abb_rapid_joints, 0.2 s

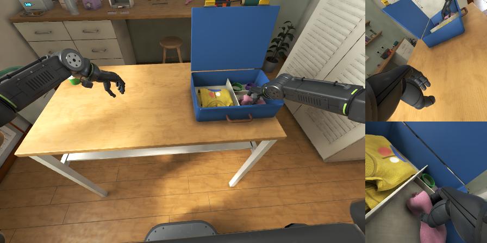R joints 89 56 -114 78 69 -31 40, 626 -370 25, 2 0 -100, 100 -1 2, 6, tips 13 32 103, 17 51 105, 4 50 104, -11 47 103, -23 47 92. L joints 81 44 -83 68 104 -56 -34, 640 228 111, 0 0 -100, -63 78 0, 22, tips 12 -22 105, 18 -56 106, 3 -56 105, -11 -57 102, -23 -59 92. Torso joints 677. Base. Camera 129 -6 541, 62 -5 -79, -8 -100 0
T_ROB_R: MoveAbsJ [88.7,55.8,-114.2,77.6,69.2,-31.5,39.6], vmax, fine, tool0;
T_ROB_R: g_MoveTo 6.0;
T_ROB_R: Set_thumb [13.4,32.0,103.1];
T_ROB_R: Set_index [17.0,50.9,105.4];
T_ROB_R: Set_middle [3.6,50.3,104.4];
T_ROB_R: Set_ring [-10.8,47.1,102.5];
T_ROB_R: Set_little [-22.8,47.2,92.1];
T_ROB_L: MoveAbsJ [80.7,44.2,-82.8,68.2,103.5,-55.7,-34.1], vmax, fine, tool0;
T_ROB_L: g_MoveTo 21.6;
T_ROB_L: Set_thumb [12.2,-22.1,104.6];
T_ROB_L: Set_index [17.8,-56.1,105.5];
T_ROB_L: Set_middle [3.0,-56.4,105.3];
T_ROB_L: Set_ring [-10.6,-56.8,102.4];
T_ROB_L: Set_little [-23.1,-58.8,91.7];
Set_torso [677.2];
Set_base [0.0,0.0,0.0];

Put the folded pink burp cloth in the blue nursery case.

T_ROB_R: MoveAbsJ [88.4,55.8,-114.2,77.6,69.1,-31.2,39.6], vmax, fine, tool0;
T_ROB_R: g_MoveTo 0.0;
T_ROB_R: Set_thumb [14.3,40.5,100.3];
T_ROB_R: Set_index [16.8,43.6,103.1];
T_ROB_R: Set_middle [3.7,48.7,103.8];
T_ROB_R: Set_ring [-10.6,45.8,102.0];
T_ROB_R: Set_little [-22.8,47.8,92.0];
T_ROB_L: MoveAbsJ [80.7,44.1,-82.8,68.1,103.5,-55.7,-34.2], vmax, fine, tool0;
T_ROB_L: Set_thumb [12.3,-22.0,104.6];
T_ROB_L: Set_index [17.8,-55.4,105.5];
T_ROB_L: Set_middle [3.0,-56.5,105.3];
T_ROB_L: Set_little [-23.0,-58.2,91.8];
Set_base [-0.1,0.1,0.0];
